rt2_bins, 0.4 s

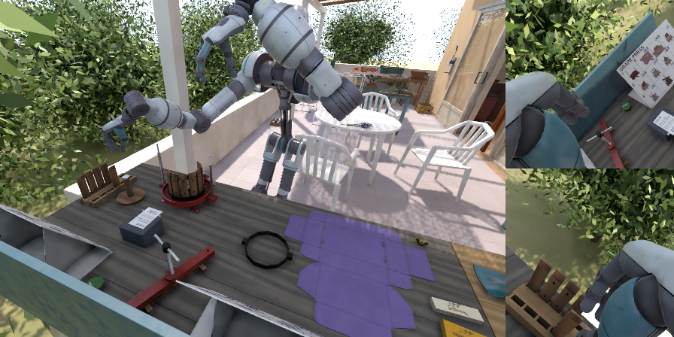R 889 -310 263, 4 -5 -100, 56 -82 7, 22, tips 21 37 153, 30 79 154, 5 79 155. L 693 202 634, 0 0 -100, -100 0 0, 119, tips 21 14 152, 30 -130 154, 6 -130 154. Base. Camera 1220 819 743, -66 -57 -49, -66 75 4

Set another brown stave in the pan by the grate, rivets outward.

0 150 83 115 128 128 95 208 128 128 128 128 128 128 128 128 128 128 128 128 128 128 128 0 128 128 128 128 128 128 128 128 128 128 128 128
